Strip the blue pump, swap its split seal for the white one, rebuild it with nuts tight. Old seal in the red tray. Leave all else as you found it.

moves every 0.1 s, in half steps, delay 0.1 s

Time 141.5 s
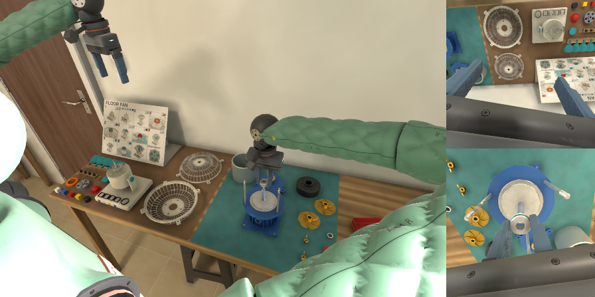C536 R523652401500600500407500537028e595562303 L410563435500600500422500562110e291548430

R499508496
R499508496
R500508498
R502508498
R502508498
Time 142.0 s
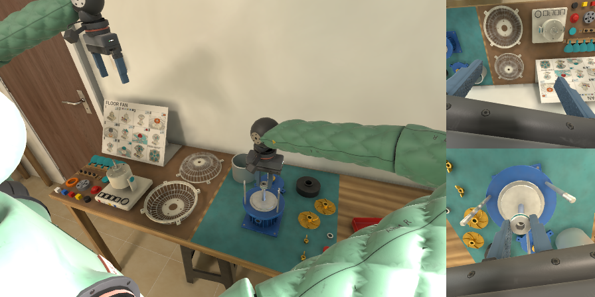C536 R523655401500600500407500537028e595563304 L410563435500600500422500562110e291548430

R500508498
R500508498
R502508498
R501508496
R501506496
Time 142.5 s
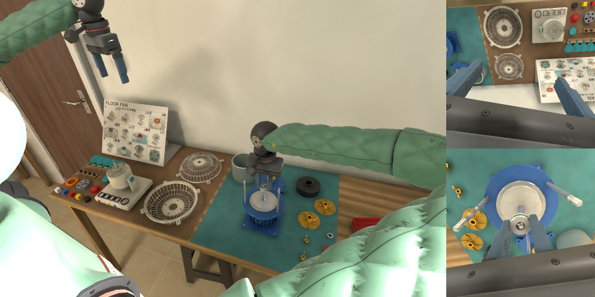C536 R523657401500600500407500537028e595565304 L410563435500600500422500562110e291548430

hold
hold
hold
R501510496
R501522496e497510515
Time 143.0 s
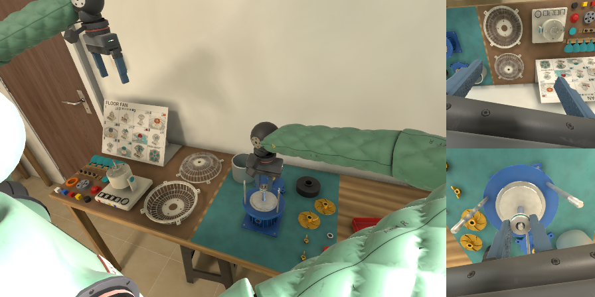C536 R523658401500600500407500537028e596565304 L410563435500600500422500562110e291548430

R501534496
R501542496
R501548496
R501546496
R501538496
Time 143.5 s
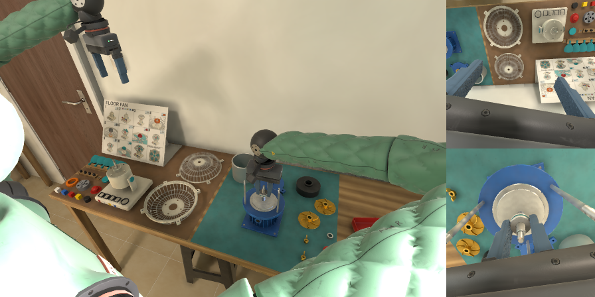C536 R523667401500600500407500537028e595570307 L410563435500600500422500562110e291548430

R501532496
R501522496
R501518496
hold
hold
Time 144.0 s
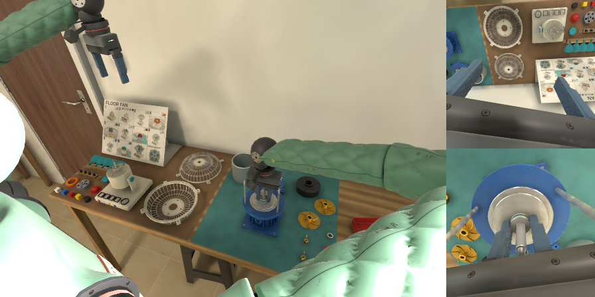C536 R523672401500600500407500537028e595572307 L410563435500600500422500562110e291548430

R501506496500500500512
hold
hold
hold
hold
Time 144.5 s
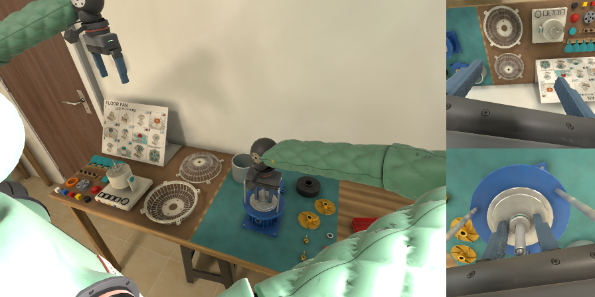C536 R522672401500600500407500537039e595572308 L410563435500600500422500562110e291548430

R503500495
R503492495
R501478496e497490505
R500452498e496474501
R500428498e497468494
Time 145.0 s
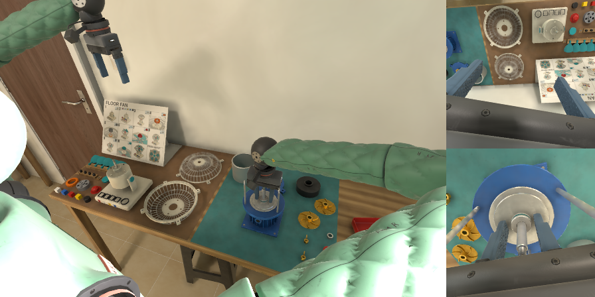C536 R523669401500600500407500537040e595569307 L411563435500600500422500562110e291548430

R504408497e497460486
R512402500500500500494
R535412501
R558430505
R581458511
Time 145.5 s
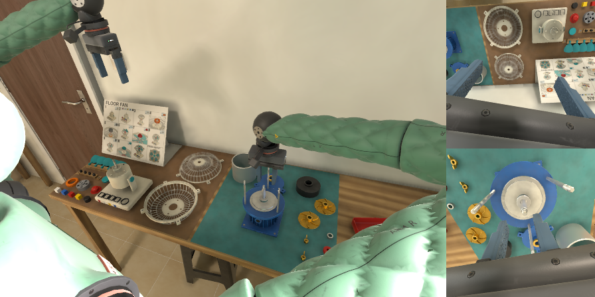C536 R528646402500600500407500537034e596559298 L410563435500600500422500562110e291548430

R596482514e509504474
R602504513e508512480
R602516513e509522484
R596534512e509532492
R588548512e508536499
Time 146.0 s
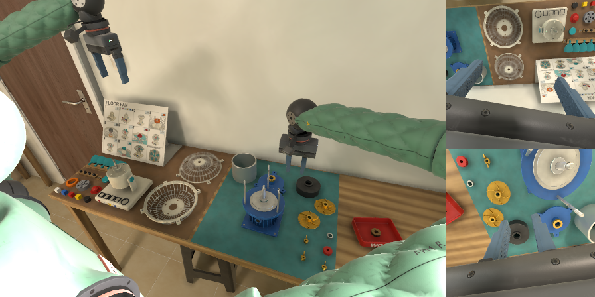C536 R554645406500600500407500537034e599563290 L410563435500600500422500562110e290548430

R583562511e505540507
R577568510e504542511
R573570509e503542516
R571574507e502544520
R560576505e500544522
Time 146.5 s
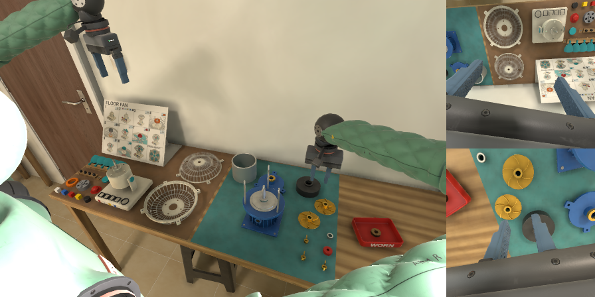C536 R576664410500600500407500537034e601573290 L410563435500600500422500562110e290548430

R544576504e499544525
R525568501
R510554500
R504536499
R500522498
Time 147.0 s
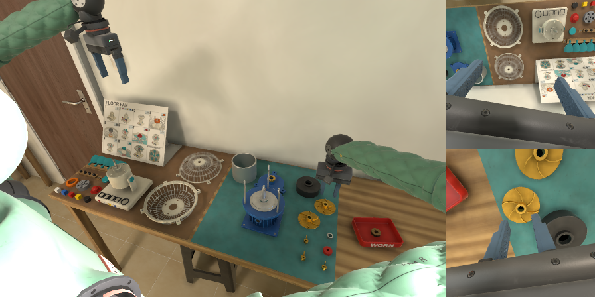C536 R585682411500600500407500537034e601581293 L410563435500600500422500562110e290548430

hold
hold
R500498498
hold
hold
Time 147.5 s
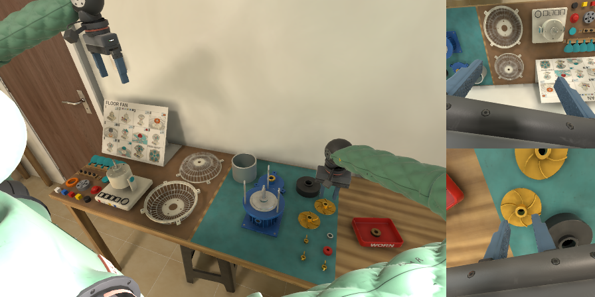C536 R585685411500600500407500537034e601582294 L410563435500600500422500562110e290548430

hold
R500496498
R498496498
hold
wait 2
R502506498
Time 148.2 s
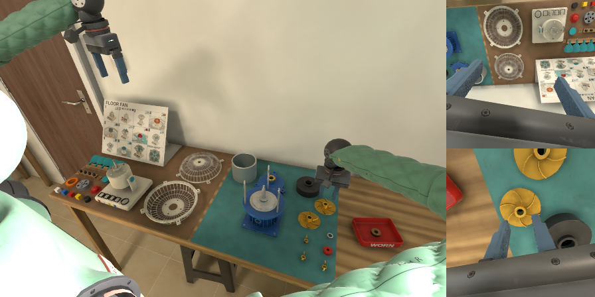C536 R584684411500600500407500537034e601582294 L410563435500600500422500562110e290548430

R502516498
R500532498
R500542498
R501538496e494522523
R501526496
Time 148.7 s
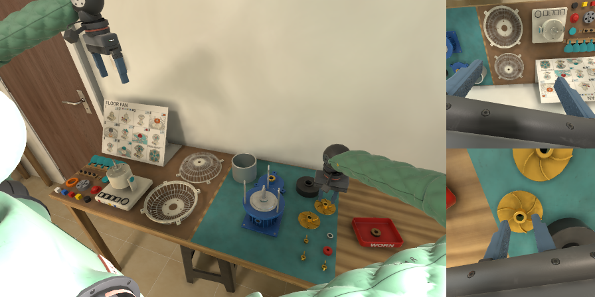C536 R585692411500600500407500537034e600586296 L410563435500600500422500562110e290548430

R500514498
R500506498
hold
hold
R499498496500500500476
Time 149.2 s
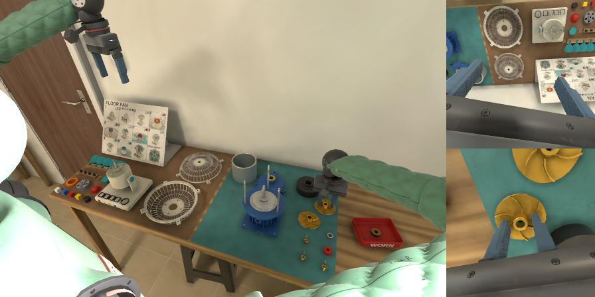C536 R585696411500600500407500537034e600587296 L410563435500600500422500562110e290548430

hold
hold
hold
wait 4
R502486498
R500470498
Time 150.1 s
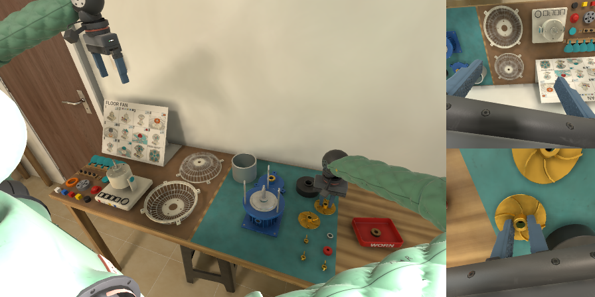C536 R585696411500600500407500537021e600587296 L410563435500600500422500562110e290548430

R495448497
R489426496
R475410495e498464500
R458406492e496460503
R447404490e496460501
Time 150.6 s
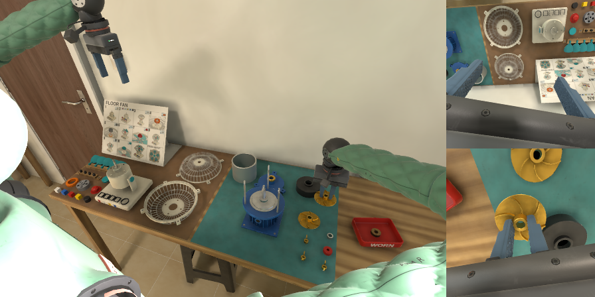C536 R580678410500600500407500537021e601577292 L410563435500600500422500562110e290548430

R443408488e494460503
R441408489
R439410487
R437412488
R432418486e490464514
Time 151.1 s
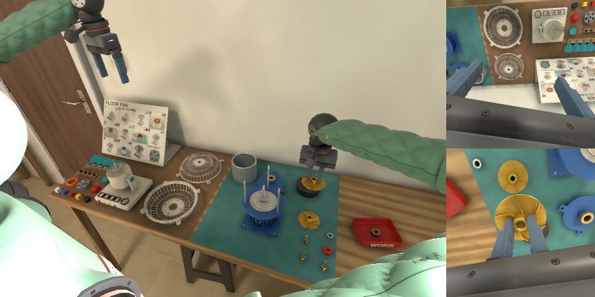C536 R564653408500600500407500537021e600566290 L410563435500600500422500562110e290548430

R420428485e488464521
R411448482e487472527
R403470482e486482535
R399486483e486490543
R403502482e486496545
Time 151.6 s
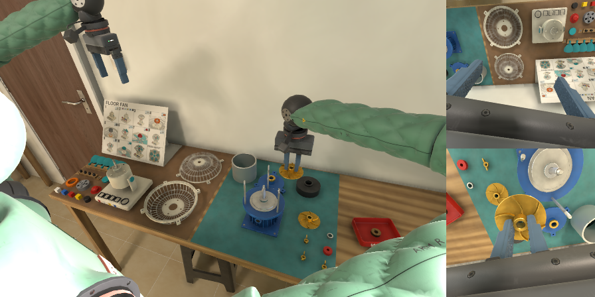C536 R540639404501600500407501537021e597557295 L410563435500600500422500562110e290548430

R413514484e486498545
R442528487
R466538492
R487534494
R497522494
